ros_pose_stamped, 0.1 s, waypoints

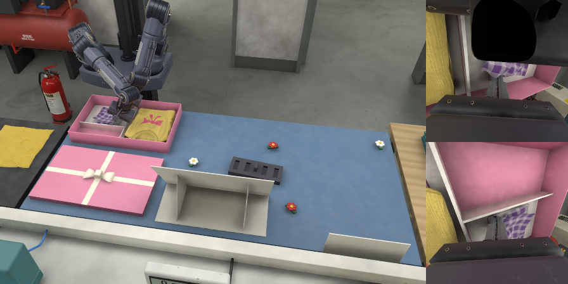R 477 100 23, -10 -48 -87, 2 -88 48, 2. L 366 103 27, -5 -48 -87, 1 -88 48, 2. Base. Camera 1769 788 1213, -72 -12 -69, -17 99 0
right_pose: {position: {x: 0.4767, y: 0.0996, z: 0.0231}, orientation: {x: 0.967, y: -0.003, z: -0.051, w: 0.248}}
right_gripper: {position: 0.0018}
left_pose: {position: {x: 0.3661, y: 0.1029, z: 0.0273}, orientation: {x: 0.968, y: -0.001, z: -0.023, w: 0.249}}
left_gripper: {position: 0.0019}
base: {forward: 0.0000, left: 0.0000, turn_left: 0.000}

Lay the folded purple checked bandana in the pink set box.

right_pose: {position: {x: 0.4767, y: 0.0999, z: 0.0227}, orientation: {x: 0.969, y: -0.003, z: -0.049, w: 0.242}}
right_gripper: {position: 0.0158}
left_gripper: {position: 0.0159}
base: {forward: -0.0003, left: -0.0001, turn_left: 0.000}
